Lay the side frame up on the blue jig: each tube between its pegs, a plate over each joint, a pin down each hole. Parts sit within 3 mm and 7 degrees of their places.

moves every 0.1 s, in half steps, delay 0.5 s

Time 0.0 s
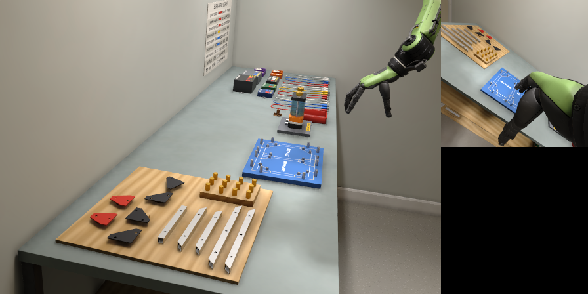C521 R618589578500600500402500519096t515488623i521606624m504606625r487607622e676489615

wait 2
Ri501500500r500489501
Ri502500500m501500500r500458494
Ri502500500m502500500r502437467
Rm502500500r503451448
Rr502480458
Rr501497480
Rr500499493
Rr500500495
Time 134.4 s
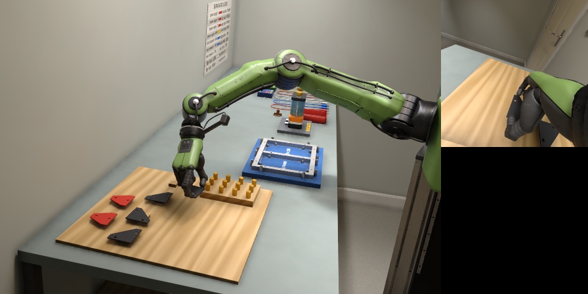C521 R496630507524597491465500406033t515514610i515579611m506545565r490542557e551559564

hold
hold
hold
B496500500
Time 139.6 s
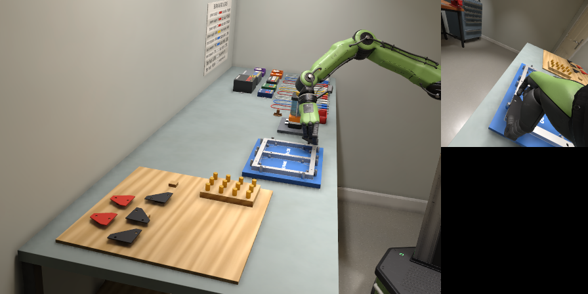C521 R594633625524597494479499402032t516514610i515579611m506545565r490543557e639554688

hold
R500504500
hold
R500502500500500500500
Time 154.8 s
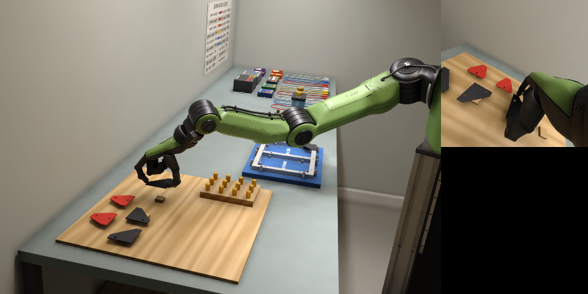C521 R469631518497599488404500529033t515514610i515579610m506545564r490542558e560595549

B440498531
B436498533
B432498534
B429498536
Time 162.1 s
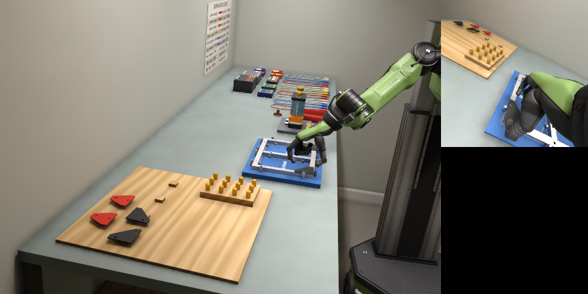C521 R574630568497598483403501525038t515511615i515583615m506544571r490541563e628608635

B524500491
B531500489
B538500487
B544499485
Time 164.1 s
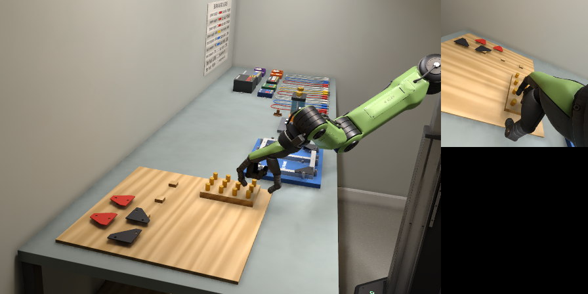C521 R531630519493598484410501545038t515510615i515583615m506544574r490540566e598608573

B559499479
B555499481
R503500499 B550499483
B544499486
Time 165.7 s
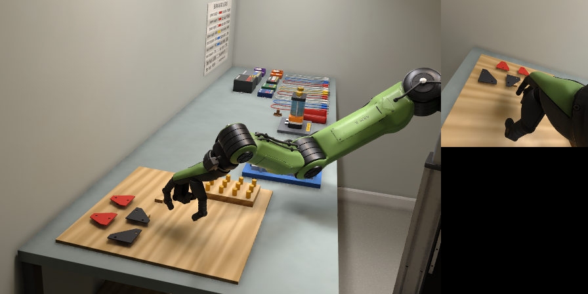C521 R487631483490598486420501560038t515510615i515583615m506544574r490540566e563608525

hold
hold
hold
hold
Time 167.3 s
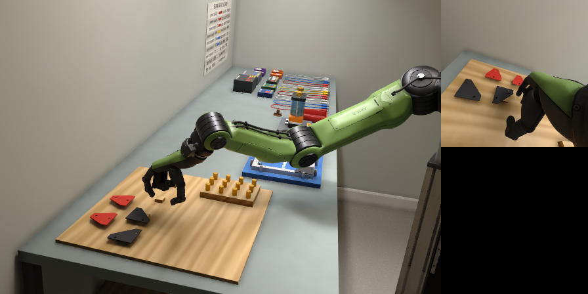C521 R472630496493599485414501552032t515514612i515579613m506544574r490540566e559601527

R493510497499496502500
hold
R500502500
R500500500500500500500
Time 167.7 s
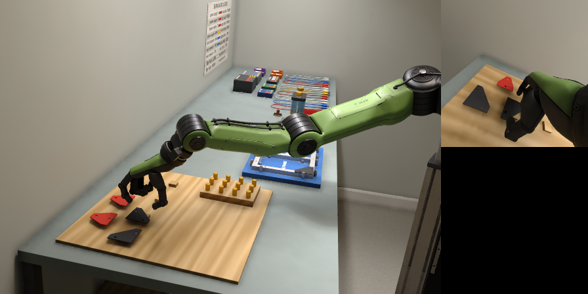C521 R462633492495599484406501534035t515513611i515582612m506544574r490540567e556590520

hold
hold
hold
hold
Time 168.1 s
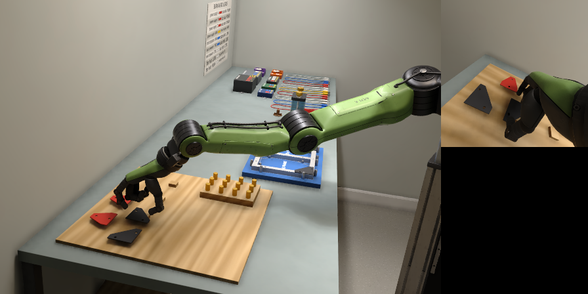C521 R460636491495599484405500530035t515512611i515582612m506544574r490540567e556589519

R502512501
R502522501500498500500
R500524500
R500518500
R500512500
hold
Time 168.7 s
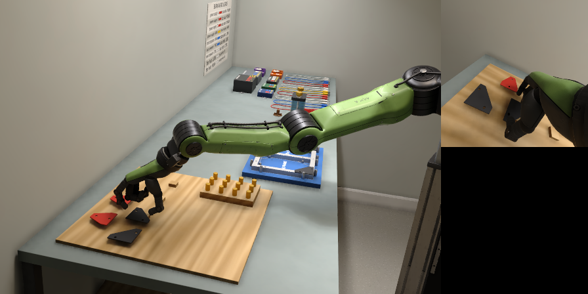C521 R460636491495599484405500530035t515512611i515582612m506544574r490540567e556588518

R500502500
hold
Rt500501500i500499500r500500499
Rt500504499i500496499m500500499r500500498
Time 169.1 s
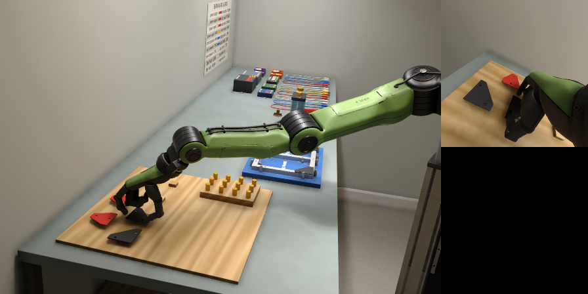C521 R460640491495599484404500529035t515512611i515582612m506544574r490540567e556589518

Rt500501499i500499500m500500501r500500499
Rt500503500i500497500m500500499r500500499
Rt500503500i500497500m500500497r500500497
hold
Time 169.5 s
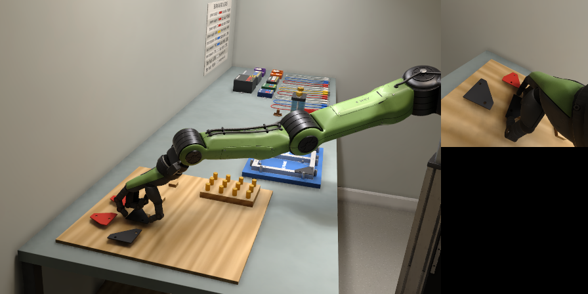C521 R460641491495599484404500529035t515512611i515582612m506544574r490540567e556589518

Rm500500497r500500497
Rm500500497r500500497
Rm500500497
Rm500500497r500501497
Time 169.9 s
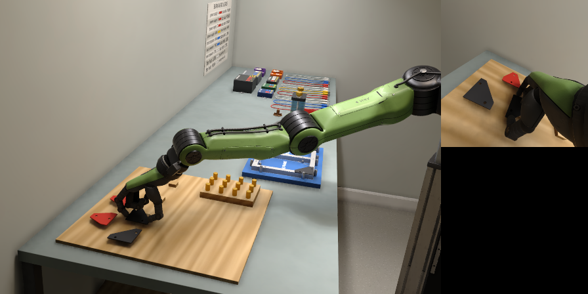C521 R460641491495599484404500529032t515515610i515579612m506544574r490540565e556589518

R501494498m500500497
R501486498m500500497
R500476500m500501498r500501499
R500468500
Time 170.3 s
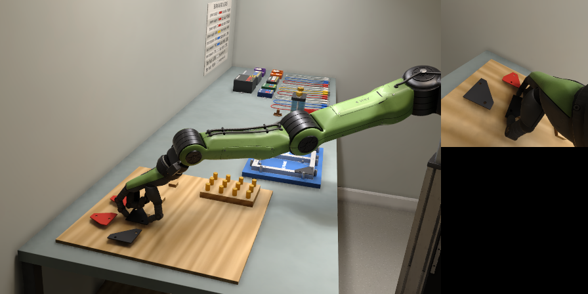C521 R460641491495599484404500529032t515515611i515579612m506544569r490540561e556589518

R500462500502500501500r500501499
R500458500
R502466501
hold
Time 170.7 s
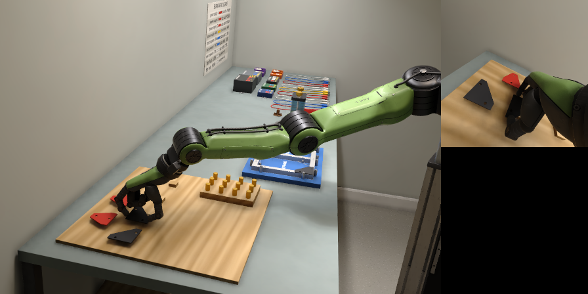C521 R460640491495599484404500529032t515515611i515579612m506544565r490541558e556589518

R500496500
hold
Ri501497499
R502494501
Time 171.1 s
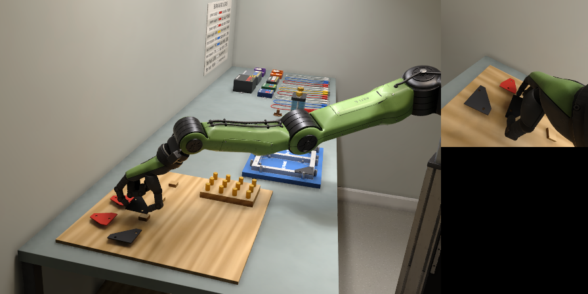C521 R460633491495599485404499530032t515515611i515579612m506545564r490542557e556588519

R502482501e500480500
R500464500e500462500
R501450498e498450499
R503448499e500452500
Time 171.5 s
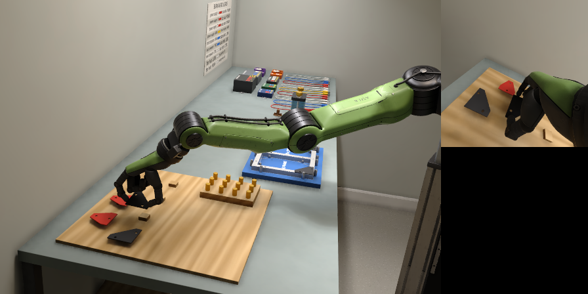C521 R460630491495599485404499530032t515515611i515579612m506545564r490542557e555588519

R502450501e500452500
R500460500e500454500
R500476500e498470499
hold
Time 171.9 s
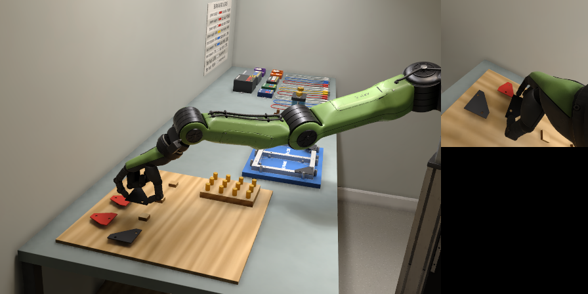C521 R460627491495599485404499530032t515515611i516579612m506545564r490542557e555584519

hold
hold
hold
hold
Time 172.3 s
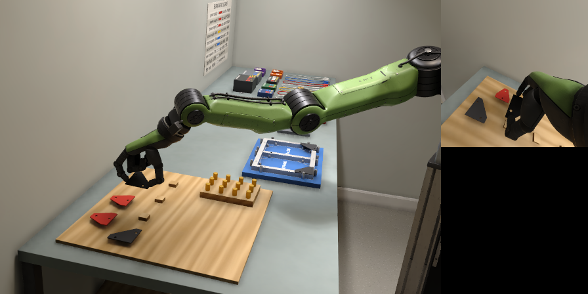C521 R460616491495599485404499530032t515515611i516579612m506545564r490542557e555574519

B498500500
B491500499
B481500498
B470500497
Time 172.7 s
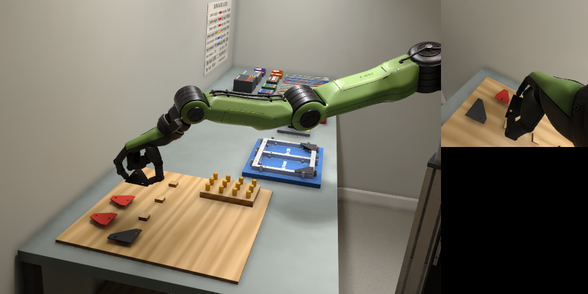C521 R460616491495599485404500530032t515515611i516579612m506545564r490542557e555573519

B461500495
B452500494
B445500493
B439501493
B434501492
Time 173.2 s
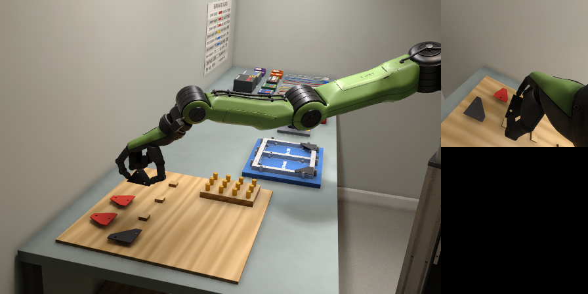C521 R462616493495599485404500530032t515515611i516579612m506545564r490542557e557573522

B431501494
B429500495
B428500494
B430501493
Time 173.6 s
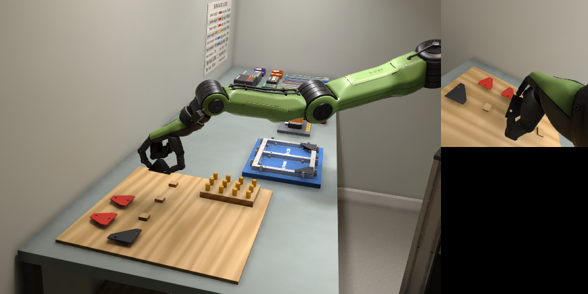C521 R473616512495599485405500531032t515515611i516579612m506545564r490542557e569573539

B433501492
B437500494
Rt501503499 B442500496
B449500495
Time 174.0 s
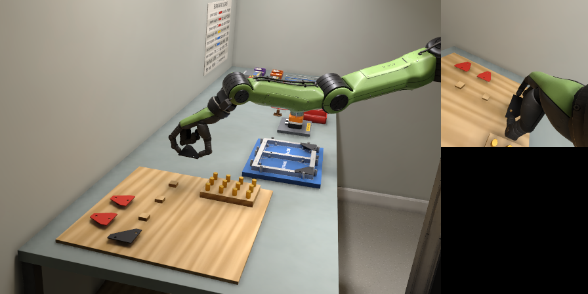C521 R490615539494599485406500533032t515515611i516579612m506545564r490542557e586573564

B458500494
B467500496
B477500497
B487500498
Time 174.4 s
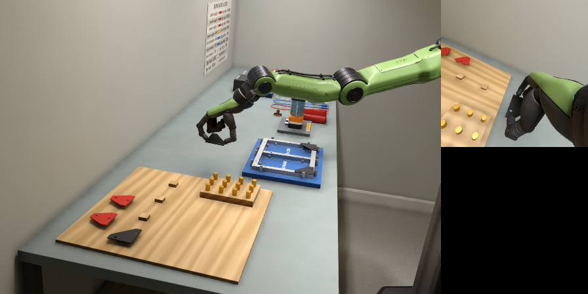C521 R507615566494599485406500535032t515515611i516579612m506545564r490542557e603573588

hold
hold
hold
hold
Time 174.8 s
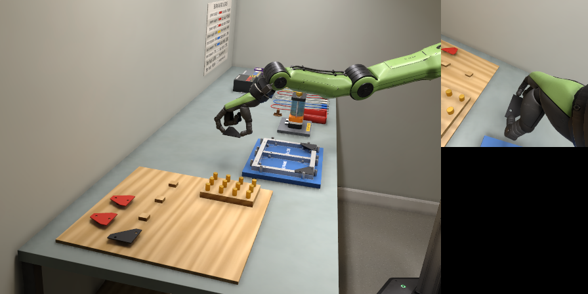C521 R518615583494599485407499536032t516515611i516579612m506545564r490542557e615573604

hold
R505502509498506499500
R508506518498514499500
R511510531496522498500
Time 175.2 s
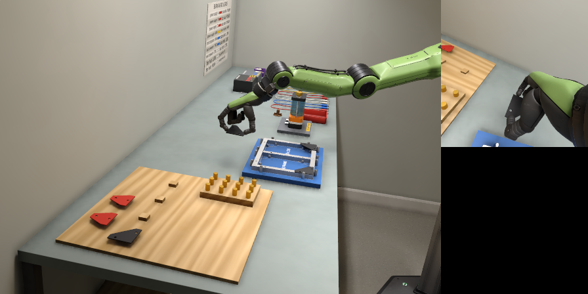C521 R520615586494599485407499536032t516515611i516579612m506545564r490542557e617573607

R516512539496528498500
R521514543495532496500
R522516546495534496500
R524514547497534497500
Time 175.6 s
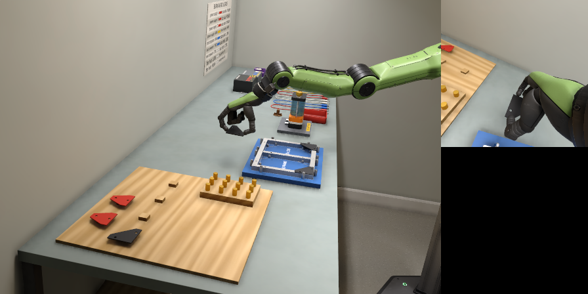C521 R521616587494599485407500538032t516515611i516579612m506545564r490542557e617573607

R526514546498536499500
R528514546498536499500
R529514545499536497500
R528514542499536497500
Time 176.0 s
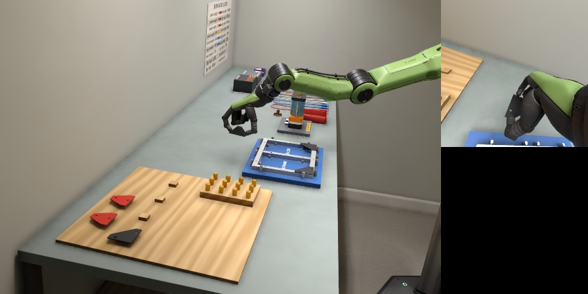C521 R524618594492598483416502554032t516515611i516579612m506545564r490542557e619578612

R528512542499536497500
R530512543501536498500
R531512541501536498500
R531512539501536498500
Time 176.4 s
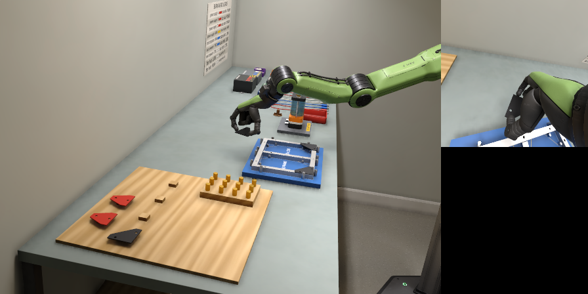C521 R528621603489598483433505574032t516515610i516579612m506545564r490542557e621583619

R531510539503536499500
R531510539503534499500
R530510536503534499500
R530510536503536497500
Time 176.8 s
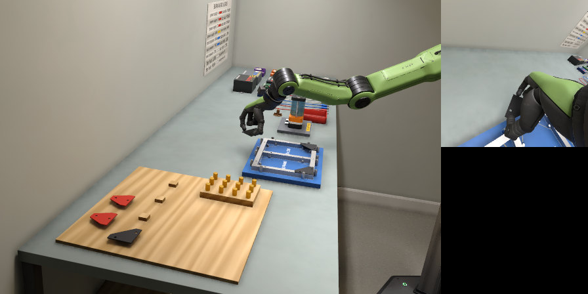C521 R534624612486598486454506589032t516515610i516579612m506545564r490542557e622586624

R530512536503536497500
R531514535505536498500
R530516532505534498500
R525516528505528498500
